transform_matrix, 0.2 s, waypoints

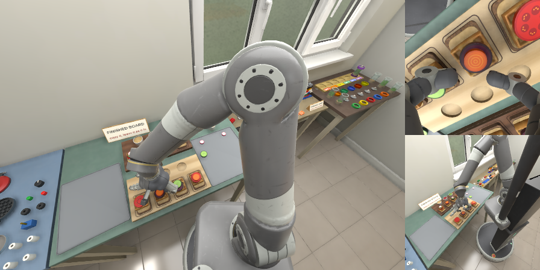R 234 359 85, 1 4 -100, 19 98 4, 36, tips 0 -31 158, 30 122 159, 0 29 161, -30 123 159. Base. Camera 14 160 778, 61 2 -79, 4 -100 0
matrix: -0.981 0.194 0.012 0.234 0.194 0.980 0.037 0.359 -0.005 0.039 -0.999 0.085; gripper: 0.036; thumb: 0.000 -0.031 0.158; index: 0.030 0.122 0.159; middle: 0.000 0.029 0.161; ring: -0.030 0.123 0.159
base: 0.000 0.000 0.000

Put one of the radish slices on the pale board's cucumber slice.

matrix: -0.988 0.153 0.002 0.268 0.153 0.988 0.038 0.332 0.004 0.038 -0.999 0.093; thumb: 0.000 -0.032 0.158; index: 0.030 0.125 0.156; middle: 0.000 0.029 0.160; ring: -0.030 0.125 0.157
